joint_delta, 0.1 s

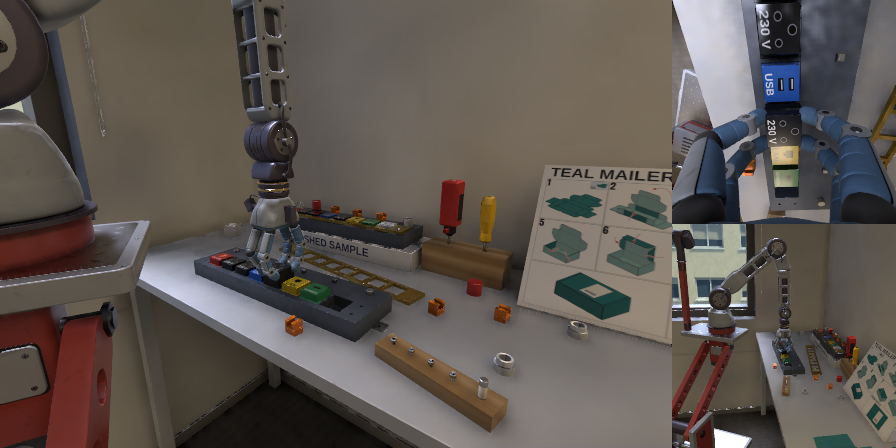R joints 62 44 134 2 3 -2, 402 -335 68, 0 0 -100, 47 -88 0, 33, tips 18 -25 145, 18 24 145, -18 25 145, -18 -24 145. Torso joints 513. Camera -221 -188 324, 88 -39 -25, -41 -91 -1

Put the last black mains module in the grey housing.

R500511497507493493485t500535482i500451469m500450469r500549469
